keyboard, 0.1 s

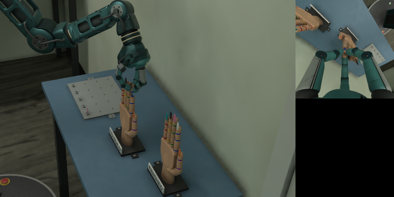R -8 822 1210, 0 100 0, -62 0 79, 8, tips 0 -12 151, 11 6 151, -10 6 151. Base. Camera 1088, 3 58 81, 100 -5 0

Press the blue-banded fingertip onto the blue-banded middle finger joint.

> f1 z42
